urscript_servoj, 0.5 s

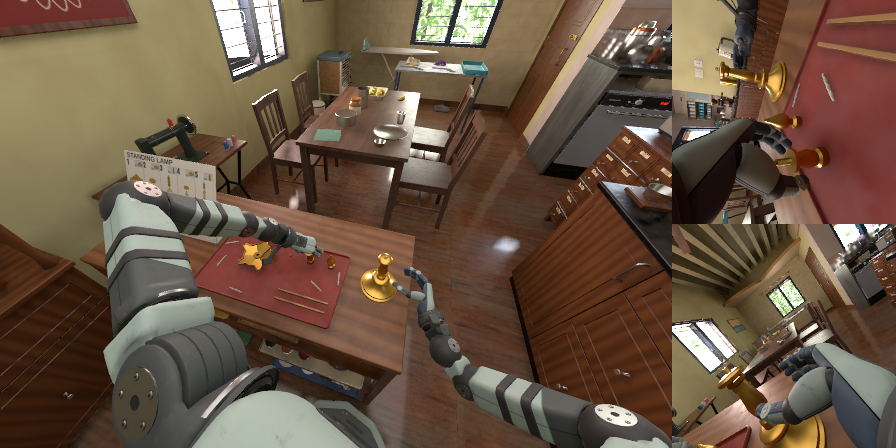R joints 68 20 47 87 -59 22 -21, 516 66 963, 17 98 -2, 99 -17 2, 52, tips 13 7 105, 18 72 105, 4 72 105, -10 73 102. L joints 128 69 8 101 0 -13 -134, 471 379 910, 38 16 -91, -38 93 1, 39, tips 13 -13 104, 20 -64 105, 5 -65 104, -8 -34 55. Torso joints 814. Base. Head 33 46. Camera 122 46 1548, 58 37 -72, 54 -84 0
servoj([1.1808, 0.3478, 0.8240, 1.5106, -1.0278, 0.3845, -0.3698]) # right
rq_move(91) # right
set_thumb([0.013, 0.007, 0.105]) # right
set_index([0.018, 0.072, 0.105]) # right
set_middle([0.004, 0.072, 0.105]) # right
set_ring([-0.010, 0.073, 0.102]) # right
servoj([2.2295, 1.1962, 0.1380, 1.7704, -0.0071, -0.2205, -2.3461]) # left
rq_move(130) # left
set_thumb([0.013, -0.013, 0.104]) # left
set_index([0.020, -0.064, 0.105]) # left
set_middle([0.005, -0.065, 0.104]) # left
set_ring([-0.008, -0.034, 0.055]) # left
set_torso([0.814])
set_base([0.000, 0.000, 0.0000])
set_head([0.5697, 0.8026])

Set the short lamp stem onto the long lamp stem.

rq_move(92) # right
set_ring([-0.010, 0.072, 0.102]) # right
servoj([2.2201, 1.1953, 0.1412, 1.7683, -0.0132, -0.2190, -2.3474]) # left
rq_move(160) # left
set_thumb([0.013, -0.018, 0.105]) # left
set_index([0.020, -0.059, 0.105]) # left
set_middle([0.005, -0.060, 0.105]) # left
set_ring([-0.009, -0.034, 0.055]) # left
set_base([0.000, 0.000, 0.0001])
